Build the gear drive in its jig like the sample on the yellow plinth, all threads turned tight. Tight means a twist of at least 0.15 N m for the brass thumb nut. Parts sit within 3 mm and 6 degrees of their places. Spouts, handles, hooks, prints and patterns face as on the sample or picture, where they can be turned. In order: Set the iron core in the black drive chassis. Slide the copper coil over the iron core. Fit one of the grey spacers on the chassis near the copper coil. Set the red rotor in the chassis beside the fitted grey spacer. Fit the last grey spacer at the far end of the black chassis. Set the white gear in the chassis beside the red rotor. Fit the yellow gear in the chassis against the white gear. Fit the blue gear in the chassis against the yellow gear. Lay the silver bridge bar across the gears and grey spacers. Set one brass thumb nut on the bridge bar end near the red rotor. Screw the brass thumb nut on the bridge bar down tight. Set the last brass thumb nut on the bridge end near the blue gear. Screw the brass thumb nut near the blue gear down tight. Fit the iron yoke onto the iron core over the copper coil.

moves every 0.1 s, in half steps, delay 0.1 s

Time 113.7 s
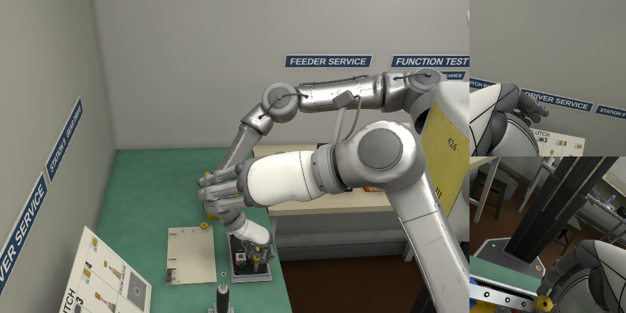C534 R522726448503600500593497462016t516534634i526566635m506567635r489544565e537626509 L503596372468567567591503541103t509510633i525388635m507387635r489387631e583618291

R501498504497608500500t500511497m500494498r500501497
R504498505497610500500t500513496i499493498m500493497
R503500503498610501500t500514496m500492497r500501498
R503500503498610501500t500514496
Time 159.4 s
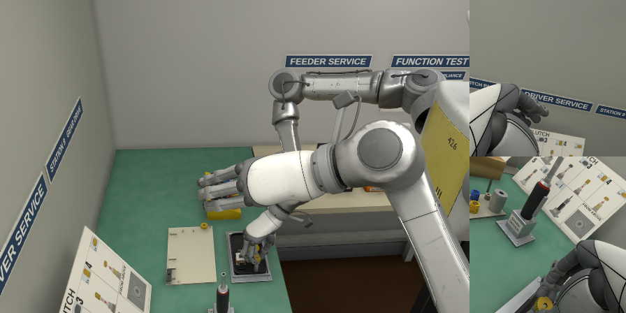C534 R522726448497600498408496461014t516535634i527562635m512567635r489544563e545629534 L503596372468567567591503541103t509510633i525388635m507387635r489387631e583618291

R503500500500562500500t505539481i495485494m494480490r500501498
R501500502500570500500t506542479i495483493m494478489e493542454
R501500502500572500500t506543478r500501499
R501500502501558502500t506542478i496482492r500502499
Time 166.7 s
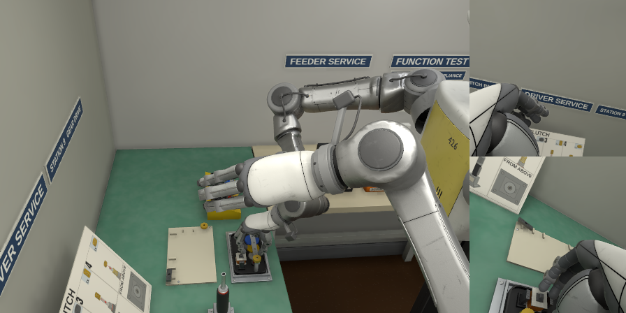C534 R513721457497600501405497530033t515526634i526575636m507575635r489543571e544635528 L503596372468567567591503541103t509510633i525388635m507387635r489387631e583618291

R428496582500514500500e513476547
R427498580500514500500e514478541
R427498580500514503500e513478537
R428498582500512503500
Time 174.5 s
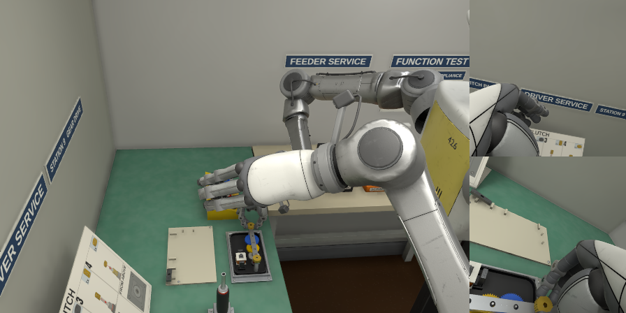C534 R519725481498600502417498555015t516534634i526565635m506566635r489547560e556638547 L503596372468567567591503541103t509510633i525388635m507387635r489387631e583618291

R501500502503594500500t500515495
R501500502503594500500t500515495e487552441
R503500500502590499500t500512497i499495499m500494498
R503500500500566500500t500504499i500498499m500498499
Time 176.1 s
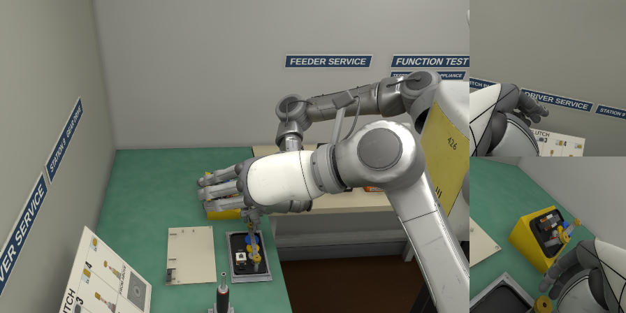C534 R519724481499600503461497592031t515527634i526574636m507575636r489543570e553648536 L503596372468567567591503541103t509510633i525388635m507387635r489387631e583618291

R503488503498400501500e506434560
R505496503498388501500e520436570
R504498505498386501500
R504498505500386500500e536432577
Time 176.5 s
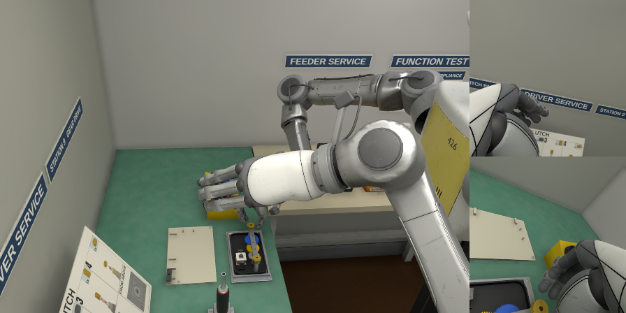C534 R519722481496600502408496540031t515527634i526574636m507575636r489543571e556635550 L503596372468567567591503541103t509510633i525388635m507387635r489387631e583618291

R503498503499386498500e537430568
R503498503497384500500e539432561
R502498506497384500500
R502498506497384500500
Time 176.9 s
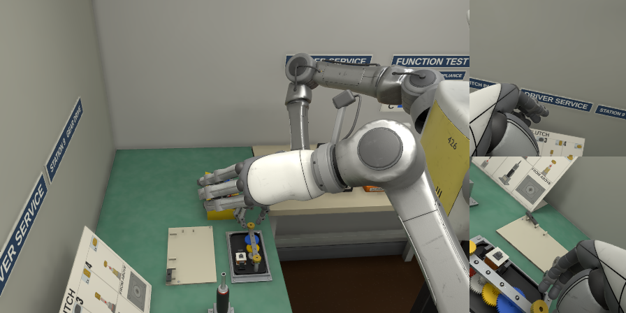C534 R519722481496600500409496459031t515527634i526574636m507575636r489543571e563622562 L503596372468567567591503541103t509510633i525388635m507387635r489387631e584618291

R501498504499386498500
R498496504499386498500
R498498504497386497500
R498498504497386497500e466510463
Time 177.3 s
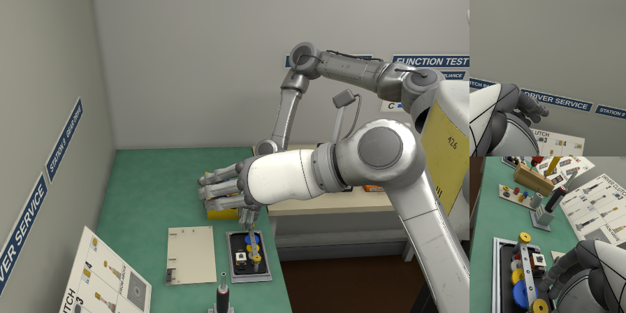C534 R519723482498600497468497405031t515527634i526574636m507575636r489543571e563616562 L503596373468567567591503541103t509510633i525388635m507387635r489387631e583618291

R497498503499386498500
R497498503502386499500
R496496498502384499500
R497496497502386499500
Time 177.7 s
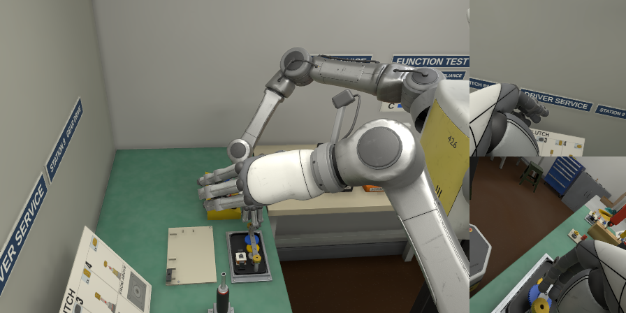C534 R519723482500600497548497412031t515527634i526574636m507575636r489543571e552619549 L503596373468567567591503541103t509510633i525388635m507387635r489387631e584618291

R497496497502386499500
R499500496502386499500e440508383
R499502496502390499500
R499510496504420499500
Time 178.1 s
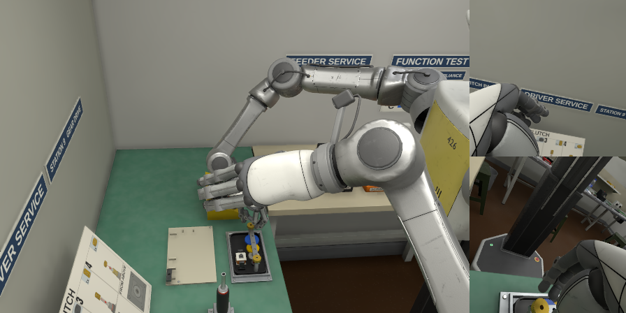C534 R519723482503600498596497474031t515527634i526574636m507575636r489543571e541620529 L503596372468567567591503541103t509510633i525388635m507387635r489387631e583618291

R500514497503452500500t500501500i500498500m500498500
R503514500502480499500t501505500i500494500m500494500
Rt501508500
Rt501504500i500494500m500494500
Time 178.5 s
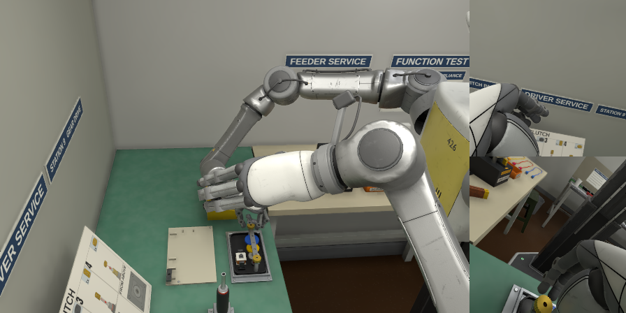C534 R519726482504600499600496495022t515531634i526569636m507570636r489543571e539621522 L503596372468567567591503541103t509510633i525388635m507387635r489387631e583618291

R503498500501500502500t501503500i500495500m500494500
Ri499498499m500498499
Rt501508498i499497499m499497498r500500498
Rt501515496i499495498m499495497r500500497
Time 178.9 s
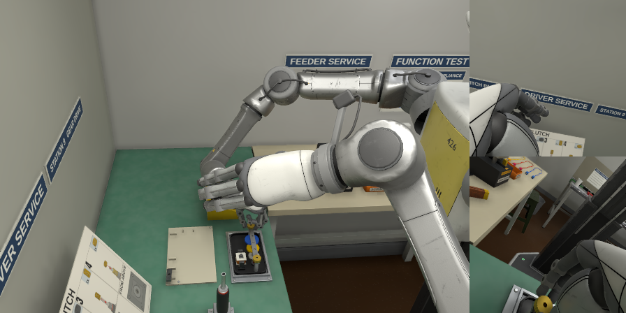C534 R519725482503600500600497495018t516533634i525567635m507568635r489543571e539621521 L503596372468567567591503541103t509510633i525388635m507387635r489387631e583618291

Rt501513496r500500497
Rt501510497r500500497
R503498500500504500500t500509497i499494498m500494498r500500497
R503498500500522500500t500509497r500500497
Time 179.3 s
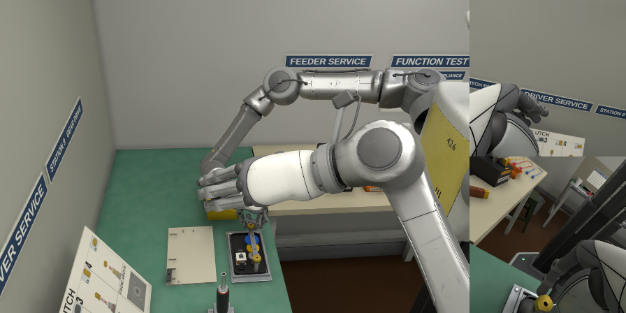C534 R519726482503600500600497494016t516534634i526567635m507567635r489543567e539621522 L503596372468567567591503541103t509510633i525388635m507387635r489387631e583618291

R501498502498546501500t500510497r500500497
R503500503498576501500t500510498r500501497
R502500506498598501500t500510498r500501497e537504584
R502498506497608500500t500512497
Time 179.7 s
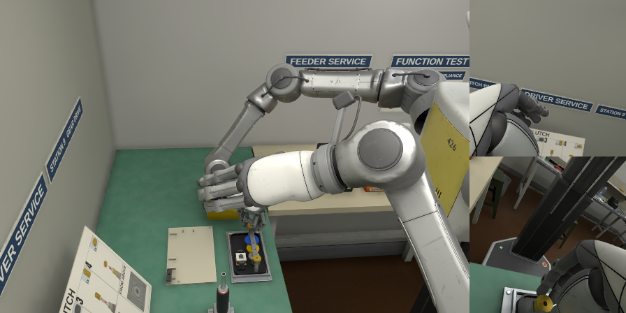C534 R519726482503600499585497448016t516534634i526566635m507567635r489544563e544622534 L503596372468567567591503541103t509510633i525388635m507387635r489387631e584618291

R504498505497612500500t500513496i499493498m500494498r500501498
R504500505498612501500t500514495i498492498m500493497
R504500502498612501500t500514495r500501499
R504498502498612501500t500514496r500502499
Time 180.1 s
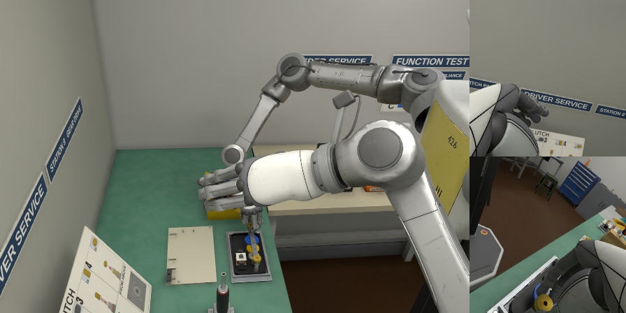C534 R519726482501600498522497402015t516535634i526566635m507567635r489545561e556621553 L503596372468567567591503541103t509510633i525388635m507387635r489387631e584618291

R504498502497612503500t500514496
R504500502497612503500t500514496
R503498500498612501500t500514496
R503498500500612503500t500514496
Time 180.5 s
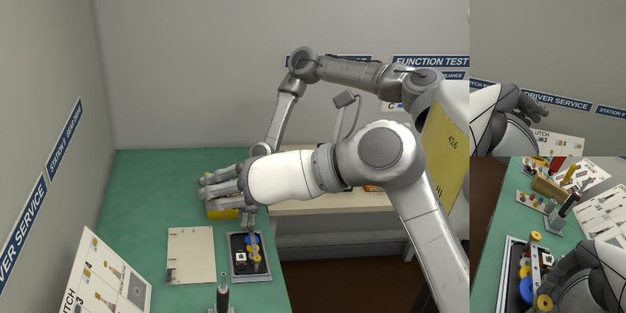C534 R519726482499600497445497417015t516535634i526566635m507567635r489547560e564620563 L503595373468567567591503541103t509510633i525388635m507387635r489387631e584618291

R502498499501612502500t500514496
R503498497501612502500t500514496
R503500497501612502500t500515495e479562466
R503500497501612502500t500515495e469568448
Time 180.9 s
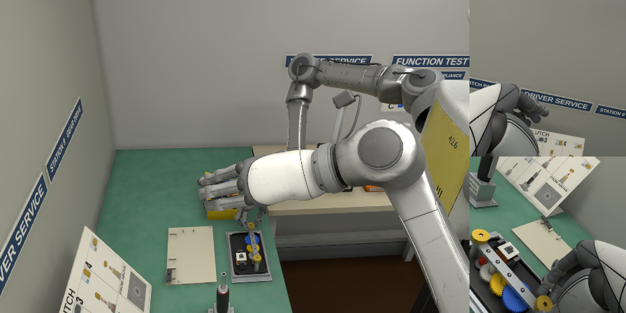C534 R519726482497600498402497483016t516534634i525566635m507566635r489547560e563628560 L503596373468567567591503541103t509510633i525388635m507387635r489387631e583618291

R502498499501610502500t500515495
R502498499504610502500t500515495e464570426
R502500499504606502500t500512497i499495499m500496499
R502498499503578500500t500504499i500498499m500499499e478548440
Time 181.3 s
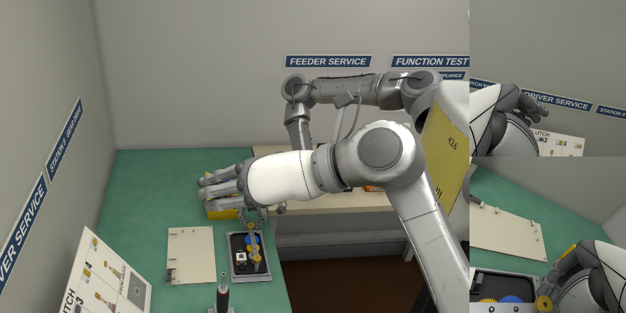C534 R519726482497600501418497557016t516534634i525566635m507566635r489547560e557643547 L503596372468567567591503541103t509510633i525388635m507387635r489387631e583618291

R502498499503546500500t500499500i500501500m500501500
R501500502503520500500
Ri500501500m500501500
Rt500499500i500501500m500501500
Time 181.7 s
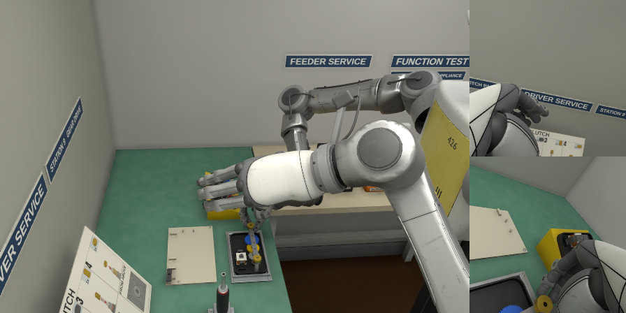C534 R519726482497600502432496573019t516532634i526567635m507568635r489547560e556646543 L503596372468567567591503541103t509510633i525388635m507387635r489387631e583618291

Rt500497500i500503500m500503500
Rt499494500i500508500m500505500r500499503
Rt499495500i500506500m500505500r500497506
Rt500498500r500497507
R501496502500496500500r500498507
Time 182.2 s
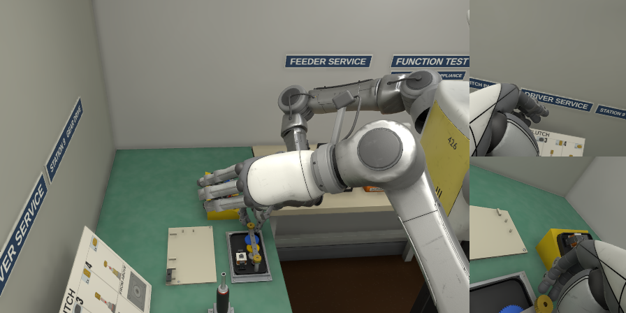C534 R519726482497600503432496573031t515527634i526574635m507573635r489544566e556646542 L503596372468567567591503541103t509510633i525388635m507387635r489387631e584618291

R503486500500478500500
R503478500500452500500r500500503e504460533
R504482502498422501500e514440554
R503490503498402501500r500500501e524432566
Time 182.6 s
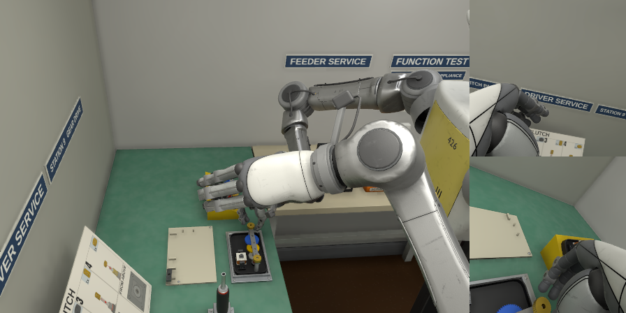C534 R519723481497600502417496555030t515527634i526574635m507574635r489543570e557639549 L503596372468567567591503541103t509510633i525388635m507387635r489387631e584618291

R504494505499392498500e535430573
R504496505499388498500e538430567
R502498506497388500500
R502500506497386500500e529444541
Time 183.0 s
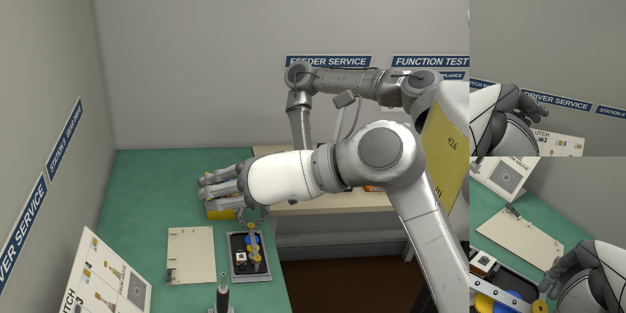C534 R519722481496600500402496482030t515527634i526574635m507574635r489543571e564625561 L503595372468567567591503541103t509510633i525388635m507387635r489387631e583618291

R501498504499386498500
R501498504499388498500
R500498503499388498500
R500498503499388498500
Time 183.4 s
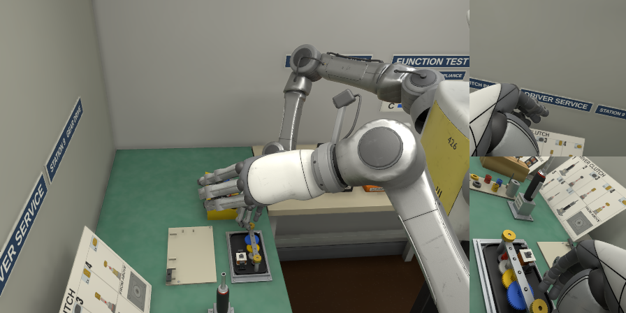C534 R519723482497600498445497416030t515527634i526574635m507574635r489543571e564617563 L503596372468567567591503541103t509510633i525388635m507387635r489387631e583618291

R500496503499390498500e453496451
R498496501499390498500
R500498500500388497500
R499498498502388499500
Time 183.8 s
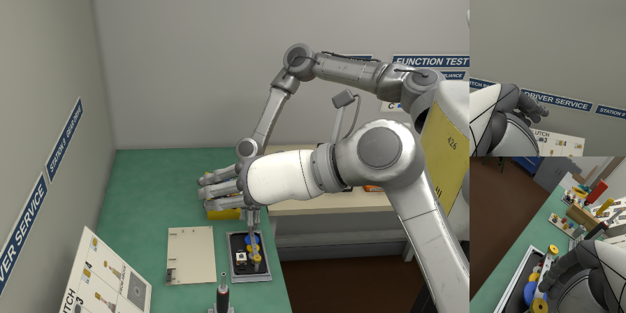C534 R519723482499600496522496402030t515527634i526574635m507574635r489543571e554616552 L503596373468567567591503541103t509510633i525388635m507387635r489387631e583618291

R499498498502388499500
R499498498503388497500
R500498497503388497500
R500502497503394500500
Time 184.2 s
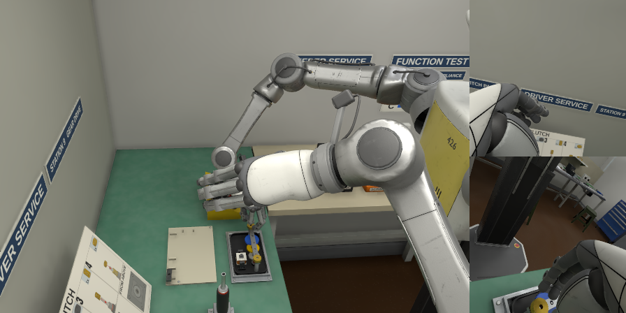C534 R518723482502600497585497448030t515527634i526574635m507574635r489543571e542618532 L503596372468567567591503541103t509510633i525388635m507387635r489387631e584618291

R502510499503422500500
R502516499502454499500t500501500i500498500m500499500
R503512500502480499500t501505500i500495500m500495500
R504506502t501508500i500495500
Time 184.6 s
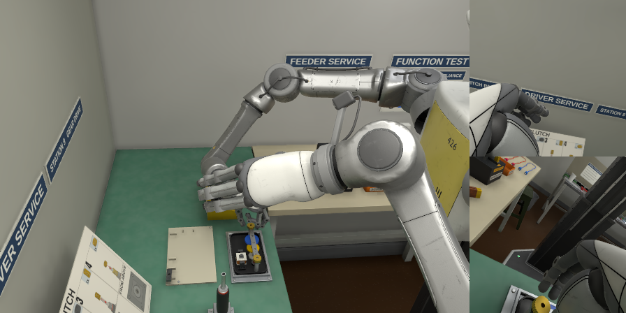C534 R518725482503600499600497494029t515528634i526573635m507573635r489543571e539620521 L503596372468567567591503541103t509510633i525388635m507387635r489387631e584618291

Rt501504500i500495500m500495500
Rt501503500i500495500m500495500
Rt500499500i500495500m500498500
Rt500505499i499498499m500498499
